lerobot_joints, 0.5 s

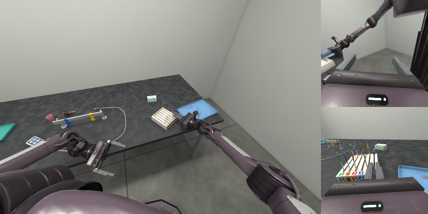R joints 54 9 -77 42 -8 36 -131, 667 113 58, 35 93 -14, 93 -36 0, 7. L joints -57 61 30 105 -73 64 159, 247 280 118, 12 -99 -7, -97 -11 -23, 110. Torso joints 714. Camera 132 32 631, 68 25 -68, 35 -94 0
{"right_j1.pos": 53.9, "right_j2.pos": 9.2, "right_j3.pos": -77.3, "right_j4.pos": 41.7, "right_j5.pos": -8.1, "right_j6.pos": 35.8, "right_j7.pos": -131.4, "right_grip.pos": 6, "left_j1.pos": -56.7, "left_j2.pos": 61.3, "left_j3.pos": 29.8, "left_j4.pos": 104.5, "left_j5.pos": -72.8, "left_j6.pos": 63.6, "left_j7.pos": 158.7, "left_grip.pos": 100, "t1.pos": 714.3}

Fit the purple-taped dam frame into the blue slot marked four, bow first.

{"right_j1.pos": 54.4, "right_j2.pos": 6.8, "right_j3.pos": -77.5, "right_j4.pos": 38.8, "right_j5.pos": -7.9, "right_j6.pos": 36.1, "right_j7.pos": -131.2, "right_grip.pos": 8, "left_j1.pos": -56.7, "left_j2.pos": 61.3, "left_j3.pos": 29.9, "left_j4.pos": 104.6, "left_j5.pos": -72.8, "left_j6.pos": 63.5, "left_j7.pos": 158.7, "left_grip.pos": 100, "t1.pos": 714.3}
